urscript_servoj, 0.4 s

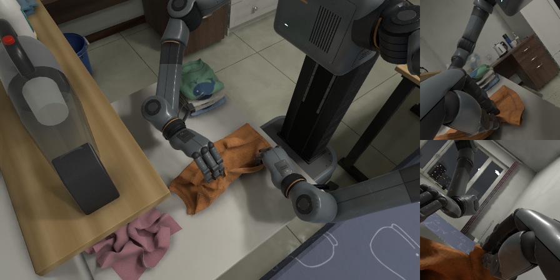R joints 61 32 -80 69 -8 46 69, 543 135 832, -8 68 -72, -8 72 69, 0, tips 17 43 121, 24 57 124, 6 56 124, -13 53 121. L joints 70 84 -119 108 2 56 39, 380 166 770, -10 -53 -84, 14 83 -54, 0, tips 16 -38 125, 24 -53 126, 6 -51 126, -13 -47 121. Torso joints 544. Base. Camera 768 425 1496, -33 -47 -82, -81 58 0
servoj([1.0568, 0.5619, -1.3948, 1.1980, -0.1375, 0.8057, 1.1976]) # right
rq_move(255) # right
set_thumb([0.017, 0.043, 0.121]) # right
set_index([0.024, 0.057, 0.124]) # right
set_middle([0.006, 0.056, 0.124]) # right
set_ring([-0.013, 0.053, 0.121]) # right
servoj([1.2275, 1.4664, -2.0756, 1.8800, 0.0355, 0.9704, 0.6878]) # left
rq_move(255) # left
set_thumb([0.016, -0.038, 0.125]) # left
set_index([0.024, -0.053, 0.126]) # left
set_middle([0.006, -0.051, 0.126]) # left
set_ring([-0.013, -0.047, 0.121]) # left
set_torso([0.544])
set_base([0.000, 0.000, 0.0000])

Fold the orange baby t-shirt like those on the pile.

servoj([1.0565, 0.5626, -1.3945, 1.1992, -0.1377, 0.8053, 1.1974]) # right
set_thumb([0.019, 0.053, 0.117]) # right
set_index([0.023, 0.049, 0.121]) # right
set_middle([0.006, 0.053, 0.122]) # right
set_ring([-0.013, 0.054, 0.121]) # right
servoj([1.2591, 1.4881, -2.0834, 1.9084, -0.0031, 0.9370, 0.7316]) # left
rq_move(254) # left
set_thumb([0.019, -0.063, 0.116]) # left
set_index([0.023, -0.038, 0.120]) # left
set_middle([0.006, -0.043, 0.122]) # left
set_ring([-0.013, -0.048, 0.120]) # left
